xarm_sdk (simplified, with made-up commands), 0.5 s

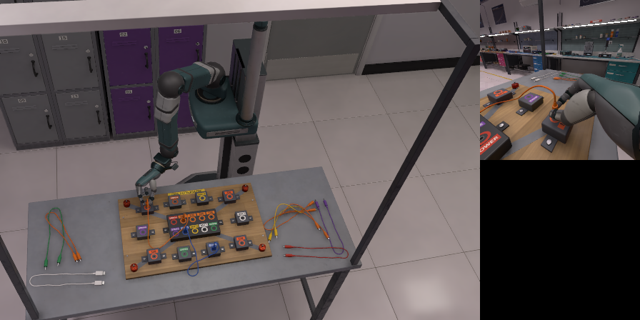R 391 401 66, 5 71 -70, 97 14 21, 0, tips 17 36 124, 16 58 125, 7 45 63. Base. Camera 459 1627 1846, -22 -60 -77, -97 22 10
arm.set_servo_cartesian([391.3, 401.3, 66.3, 163.0, -42.8, 110.2])
arm.set_gripper_position(0)
arm.move_thumb(17.1, 36.3, 123.9)
arm.move_index(15.9, 57.7, 124.5)
arm.move_middle(6.8, 44.8, 63.0)
base.move(0.0, 0.0, 0.0)

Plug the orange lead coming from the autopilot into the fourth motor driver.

arm.set_servo_cartesian([390.6, 402.3, 64.0, 163.1, -42.7, 110.1])
arm.move_thumb(14.5, 50.3, 118.9)
arm.move_index(18.9, 42.7, 119.5)
arm.move_middle(6.7, 44.9, 63.8)
